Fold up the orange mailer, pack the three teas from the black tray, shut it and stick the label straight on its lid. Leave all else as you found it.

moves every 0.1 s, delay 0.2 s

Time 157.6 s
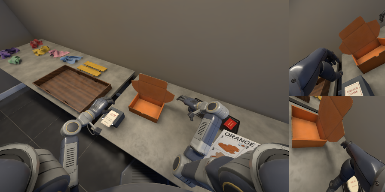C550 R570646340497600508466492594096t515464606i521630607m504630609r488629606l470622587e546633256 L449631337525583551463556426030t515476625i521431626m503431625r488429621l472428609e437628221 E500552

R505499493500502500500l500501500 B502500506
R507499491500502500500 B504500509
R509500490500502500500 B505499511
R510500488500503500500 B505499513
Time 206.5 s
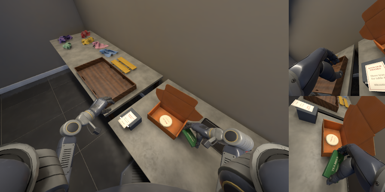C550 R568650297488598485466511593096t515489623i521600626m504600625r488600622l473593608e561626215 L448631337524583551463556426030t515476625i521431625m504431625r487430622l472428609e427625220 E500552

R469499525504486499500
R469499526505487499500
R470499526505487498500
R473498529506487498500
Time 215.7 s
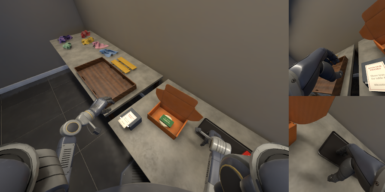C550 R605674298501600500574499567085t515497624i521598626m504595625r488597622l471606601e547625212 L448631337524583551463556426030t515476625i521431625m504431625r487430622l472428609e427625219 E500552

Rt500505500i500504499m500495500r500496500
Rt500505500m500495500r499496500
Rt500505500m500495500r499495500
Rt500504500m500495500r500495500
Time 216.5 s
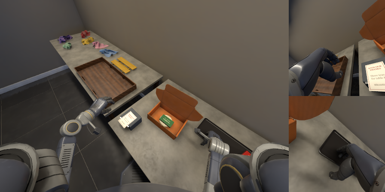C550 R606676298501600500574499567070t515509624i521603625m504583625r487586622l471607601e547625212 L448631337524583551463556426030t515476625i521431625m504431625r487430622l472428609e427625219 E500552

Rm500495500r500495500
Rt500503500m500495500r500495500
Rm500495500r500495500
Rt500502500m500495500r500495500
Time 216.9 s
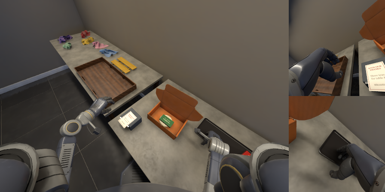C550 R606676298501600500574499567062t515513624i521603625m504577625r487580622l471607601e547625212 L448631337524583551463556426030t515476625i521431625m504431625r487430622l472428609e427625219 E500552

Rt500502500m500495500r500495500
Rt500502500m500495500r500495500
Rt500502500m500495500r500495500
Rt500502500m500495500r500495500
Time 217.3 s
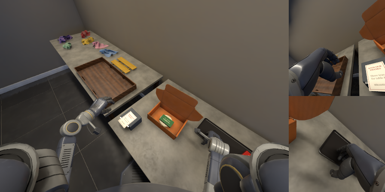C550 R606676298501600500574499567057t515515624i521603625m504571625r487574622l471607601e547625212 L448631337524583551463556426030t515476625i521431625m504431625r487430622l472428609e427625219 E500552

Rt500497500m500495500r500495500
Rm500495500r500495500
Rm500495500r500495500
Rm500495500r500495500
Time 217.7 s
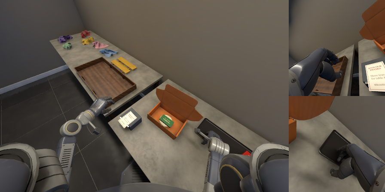C550 R606676298501600500574499567052t515517624i521603625m504564625r488568622l471607601e547625212 L448631337524583551463556426030t515476625i521431625m504431625r487430622l472428609e427625219 E500552

Rm500495500r500494500
Rm500495500r500494500
Rm500495500r500494500
Rm500495500r500494500
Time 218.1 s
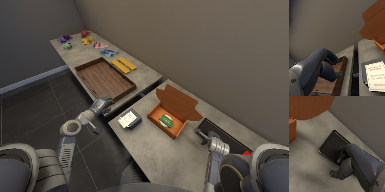C550 R606676298501600500574499567052t515514624i521603625m504558625r488562622l471607601e547625212 L448631337524583551463556426030t515476625i521431625m504431625r487430622l472428609e427625219 E500552

Rt500503500i500499500m500499499r500517500l501498501
Rt501510499i500495501m500499498
Rt501518497i499491502m500498497
Rt502522496i499488503m500494498r500504499
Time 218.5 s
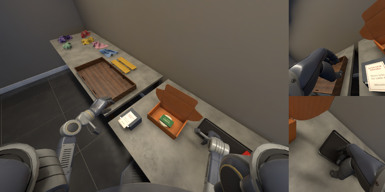C550 R606676298501600500574499567050t515514624i521603625m504554626r487556622l471607601e547625212 L448631337524583551463556426030t515476625i521431625m504431625r487430622l472428609e427625219 E500552

Rt501517496i500489501m500493498r500498500l500501499
Ri500492500m500493499r500496500
Rt500506499i500494499m500494499r500495500
Ri500497499m501493498r500496500
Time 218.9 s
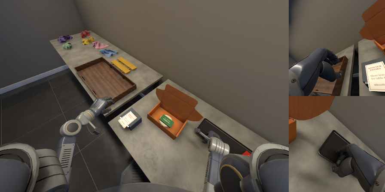C550 R606676298501600500574499567025t516533622i520593628m504552624r487574622l472605602e547625212 L448631337524583551463556426030t515476625i521431625m504431625r487430622l472428609e427625219 E500552

Rt500507498i500497499m501492497r500496500
Rt501509497i500497499m501491497r500496500
Rt501510497i500497499m500490497r500496500
Rt501510497i500496499r500496500
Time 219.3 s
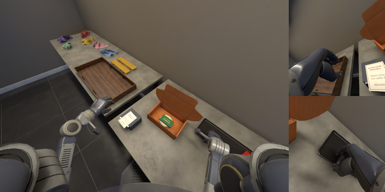C550 R606676299501600500574499567016t516536621i521584627m504550625r488568622l472606601e548625212 L448631337524583551463556426030t515476625i521431625m504431625r487430622l472428609e427625220 E500552

Rt501511497i500496500r500496500
Rt501509498i500496500m503492496r500496500
R502503498t501510497r500495500
R510503498499502500500t501510497i500497499
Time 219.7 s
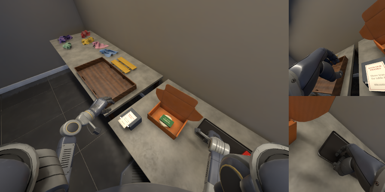C550 R606675299501600501574499567009t516540621i520580626m502549626r487564622l472606601e548625212 L448631337524583551463556426030t515476625i521431625m504431625r487430622l472428609e427625220 E500552

R519503499499504500500t500511497m501491495r500497500
R526503499500506500500
R529503499500507500500i500499500
R528503498500506500500t500512495i500499500r500499500
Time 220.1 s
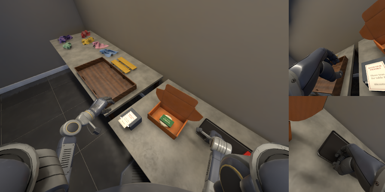C550 R610675299501600500576499565007t518540621i520575625m505549627r487559622l472606601e548626215 L448631337524583551463556426030t515476625i521431625m504431625r487430622l472428609e427625220 E500552

R523504498500505500500r500498500
R514504498i500499500
hold
R503503498
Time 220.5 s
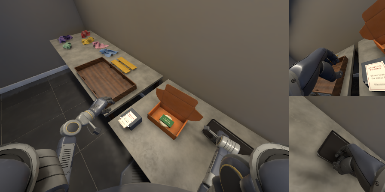C550 R620675299500600501581499559006t518541622i520575625m504549627r487557622l472606601e548630224 L448631337524583551463556426030t515476625i521431625m504431625r487430622l472428609e427625220 E500552

hold
R504503497499502500500
R509503494499504500500
R515503490500506500500
R519503486500507500500
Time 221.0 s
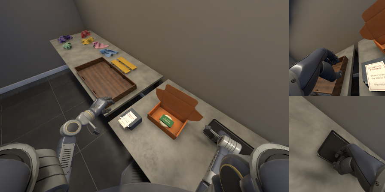C550 R621675299500600500581500558006t518541622i520574625m504550627r487556622l472606601e548630225 L448631337524583551463556426030t515476625i521431625m504431625r487430622l472428609e427625220 E500552

R520503484500508500500
R521503483500508500500
R520503484499508499500
R518503486499508499500
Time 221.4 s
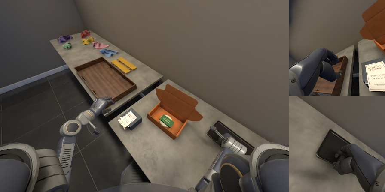C550 R627675295500600500586500551006t517541622i520574625m504550627r487556622l472606601e548631228 L448631337524583551463556426030t515476625i521431625m504431625r487430622l472428609e427625219 E500552

R516503487500507500500
R510503491
R505503495
hold
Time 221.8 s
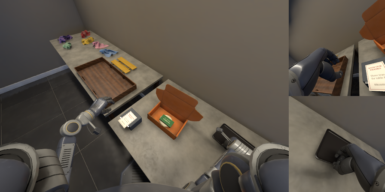C550 R635675289501600501591499541006t517541622i520574625m504550627r487556622l472606601e547632233 L448631337524583551463556426030t515476625i521431625m504431625r487430622l472428609e427625219 E500552

hold
R501500499500500500500
hold
hold
hold
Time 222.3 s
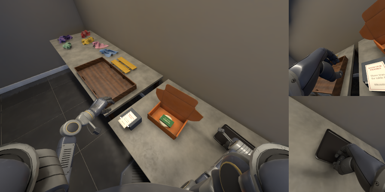C550 R636675289501600500591499541006t517541622i520574625m504550627r487556622l472606601e548633234 L448631337524583551463556426030t515476625i521431625m504431625r487430622l472428609e427625219 E500552

hold
Rt500508497m500493497
Rt500502499m500498499
Rt500499500i500501500m500501500r500501500l500501499
Rt500497500i500503500m500502500r500503500l500503498
Rt500496500i500504500m500504499r500504500l500504497
Rt500493501i500506500m500507499r500508500l500506496
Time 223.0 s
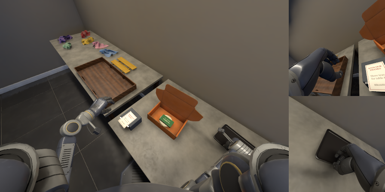C550 R635675289501600500591499541007t516540622i520574625m504551627r487556622l472606601e547632234 L448631337524583551463556426030t515476625i521431625m504431625r487430622l472428609e427625219 E500552

Rt499479502i500513500m501517499r500514500l499510492
Rt499465502i500521500m501527499r500526500l498513488
Rt500460501i500520501m501530500r500524501l498511488
Rt500468500i501526493m500530500r500528500l498508492
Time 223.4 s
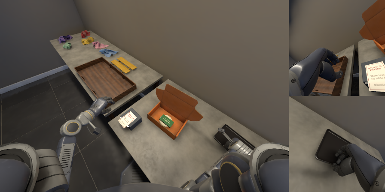C550 R635675289501600500591499541023t516533622i520581625m504559626r487565622l472613596e547632234 L448631337524583551463556426030t515476625i521431625m504431625r487430622l472428609e427625219 E500552

Rt500480499i501521491m500524500r500524499
Ri500513494m499518499
Ri500503499
Ri500496503m500505499
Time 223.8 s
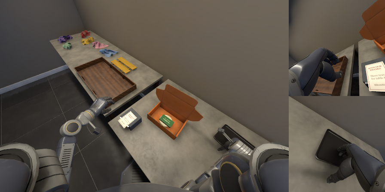C550 R635675289501600500591499541096t515490624i521611621m504596627r487598623l469625584e547632234 L448631337524583551463556426030t515476625i521431625m504431625r487430622l472428609e427625219 E500552

Ri500493504
Ri500493504
Ri500493503
hold
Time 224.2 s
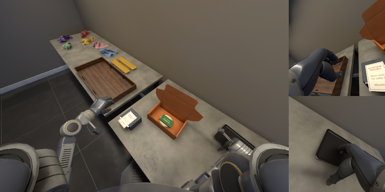C550 R635675289501600500591499541096t515487623i521612621m504606625r487606622l469625583e547632234 L448631337524583551463556426030t515476625i521431625m504431625r487430622l472428609e427625219 E500552

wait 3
Rl500500501
R500498499l501498503
R500491498500501500500l502496505
R500483498l502495506
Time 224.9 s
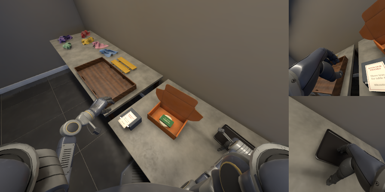C550 R635675289501600500591499541096t515488623i521605624m504606625r487606622l469625583e547632234 L448631337524583551463556426030t515476625i521431625m504431625r487430622l472428609e427625219 E500552

R500477498l502495506
R504476497l501495505
R513480494l501494505
R526486489499501500500l500494505
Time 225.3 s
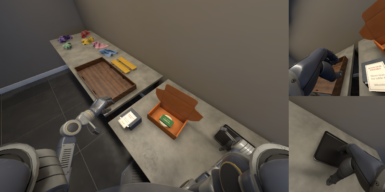C550 R635669288501600500592499540096t515488623i521605624m504606625r487606622l471620590e547633235 L448631337524583551463556426030t515476625i521431625m504431625r487430622l472428609e427625219 E500552

R540489482l500494505
R548491478500502500500l500495504
R548492478l500496504
R540493481l500494505
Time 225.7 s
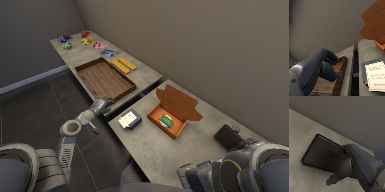C550 R646662283501600500592499539096t515488623i521605624m504606625r487606622l472612596e552634254 L448631337524583551463556426030t515476625i521431625m504431625r487430622l472428609e427625220 E500552

R521495489
R505498496
R499499499
hold
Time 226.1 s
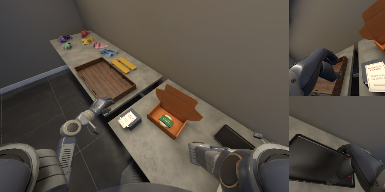C550 R662659276500600500593500538096t515488623i521605624m504606625r487606622l472606601e565629272 L448631337524583550463556426030t515476625i521431625m504431625r487430622l472428609e426625219 E500552

hold
hold
R499500500
hold
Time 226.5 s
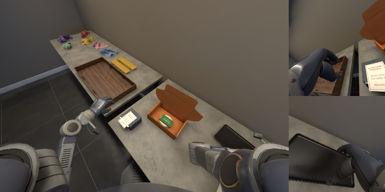C550 R662659276501600500593499538096t515488623i521605624m504606625r487606622l472603603e566629272 L448631337524583550463556426030t515476625i521431625m504431625r487430622l472428609e427625219 E500552

hold
R516495488500501500500
R533492476
R539492471500501500500
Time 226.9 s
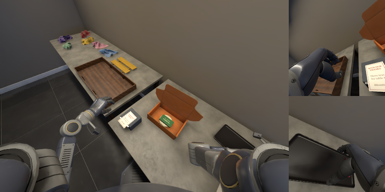C550 R662659276501600500593499538096t515488623i521605624m504606625r487606622l472603603e565629271 L448631337524583550463556426030t515476625i521431625m504431625r487430622l472428609e427625219 E500552

R536495472500501500500
R530498476500501500500
R524500481
R519501485500501499500
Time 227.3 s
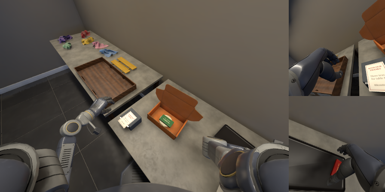C550 R677657266500600500593500536096t515488623i521605624m504606625r487606622l472603603e582622276 L448631337524583550463556426030t515476625i521431625m504431625r487430622l472428609e426625219 E500552

R515501487
R508500492500501499500
hold
R499500500
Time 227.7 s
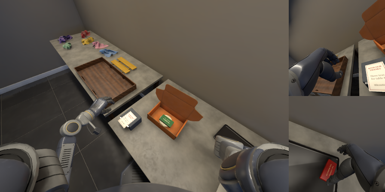C550 R686657259500600500594500535096t515488623i521605624m504606625r487606622l472603603e592618274 L448631337524583550463556426030t515476625i521431625m504431625r487430622l472428609e426625219 E500552

hold
R498501499t500502501i500499501m500498500r500499500l500501500
R496508495t500504501i500501500
R493517492t500501501i500499501
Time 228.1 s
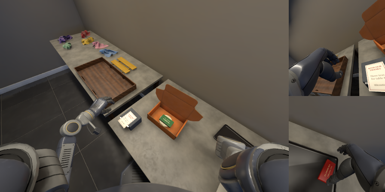C550 R687657258501600500594499535096t515488623i521605624m504606625r487606622l472603603e593618274 L448631337524583550463556426030t515476625i521431625m504431625r487430622l472428609e426625219 E500552

R492523491500501500500
R493524492
R496522495
R498521498
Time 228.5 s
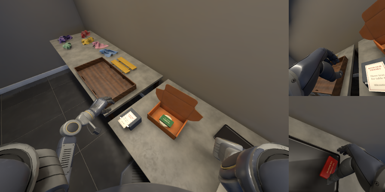C550 R685664256501600500594499534096t515490624i521604625m504605625r487605622l472604602e590620272 L448631337524583550463556426030t515476625i521431625m504431625r487430622l472428609e426625219 E500552

R499519499
R500516499
R500509499
hold
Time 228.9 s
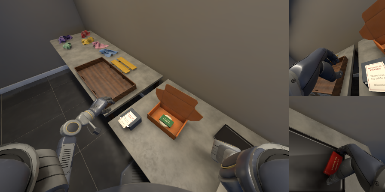C550 R684674255501600500594499534096t515489623i521605625m504605625r487605622l472604602e589622270 L448631337524583550463556426030t515476625i521431625m504431625r487430622l472428609e426625219 E500552

hold
hold
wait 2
R499498499
hold
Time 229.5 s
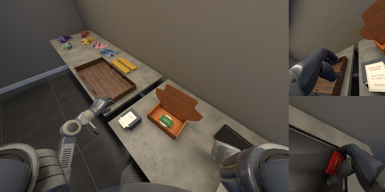C550 R684676255501600500594499534096t515489623i521605625m504605625r487605622l472604602e589622270 L448631337524583551463556426030t515476625i521431625m504431625r487430622l472428609e426625219 E500552

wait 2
Rt500503501i500497501m500495500r500495500l500498501
hold
Ri500495501m500495500r500495500l500499501
Rt500505500i500495500m500495500r500495500
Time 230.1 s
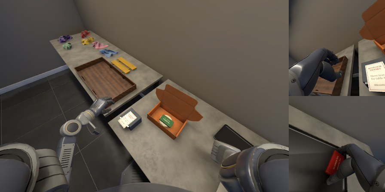C550 R684676255501600500594499534096t515489623i521604625m504604625r487605622l472604602e588622270 L448631337524583551463556426030t515476625i521431625m504431625r487430622l472428609e426625219 E500552

Ri500496500m500495500r500495500
Rt500504500i500497500m500495500r500495500l500499501
Rt499499500i500496500m499500500r500499500l500497502
Ri500496500m500501500l500496502
